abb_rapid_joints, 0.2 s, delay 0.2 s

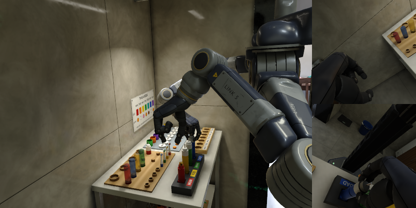R joints 28 82 -110 77 119 -92 -127, 375 -142 138, -4 -2 -100, -99 13 4, 19, tips 13 30 124, 23 64 125, 5 64 125, -10 43 56, -22 42 51. L joints 92 64 -68 139 65 -93 34, 342 278 303, 0 0 -100, -100 1 0, 14, tips 15 -27 124, 15 -67 126, 6 -44 74, -10 -40 66, -21 -39 60. Torso joints 682. Base. Camera 154 843 545, 36 -90 -23, -93 -36 -6
T_ROB_R: MoveAbsJ [28.5,82.3,-110.3,77.1,118.6,-92.2,-126.8], vmax, fine, tool0;
T_ROB_R: g_MoveTo 18.6;
T_ROB_R: Set_thumb [13.3,30.4,123.6];
T_ROB_R: Set_index [23.0,64.4,124.8];
T_ROB_R: Set_middle [4.9,63.6,125.0];
T_ROB_R: Set_ring [-9.9,42.9,56.2];
T_ROB_R: Set_little [-21.7,41.9,51.3];
T_ROB_L: MoveAbsJ [91.6,64.4,-68.0,139.5,64.5,-93.4,33.8], vmax, fine, tool0;
T_ROB_L: g_MoveTo 13.8;
T_ROB_L: Set_thumb [14.8,-26.6,124.0];
T_ROB_L: Set_index [15.0,-67.3,125.7];
T_ROB_L: Set_middle [6.4,-43.5,74.2];
T_ROB_L: Set_ring [-9.8,-40.4,66.1];
T_ROB_L: Set_little [-21.1,-38.8,59.8];
Set_torso [682.2];
Set_base [0.0,0.0,0.0];

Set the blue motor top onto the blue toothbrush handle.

T_ROB_R: MoveAbsJ [49.1,80.8,-110.9,89.3,122.7,-67.1,-94.2], vmax, fine, tool0;
T_ROB_R: g_MoveTo 3.5;
T_ROB_R: Set_thumb [16.2,55.6,113.8];
T_ROB_R: Set_index [21.2,50.8,120.1];
T_ROB_R: Set_middle [5.1,50.1,119.1];
T_ROB_R: Set_ring [-10.0,43.2,56.1];
T_ROB_R: Set_little [-21.4,41.9,51.3];
T_ROB_L: MoveAbsJ [91.7,64.2,-68.3,139.5,64.2,-93.3,33.7], vmax, fine, tool0;
T_ROB_L: Set_thumb [14.9,-25.8,124.0];
T_ROB_L: Set_index [14.9,-67.0,125.6];
T_ROB_L: Set_middle [6.2,-43.6,74.2];
T_ROB_L: Set_ring [-9.9,-40.5,66.1];
T_ROB_L: Set_little [-20.9,-38.7,59.8];
Set_base [0.1,0.1,0.0];
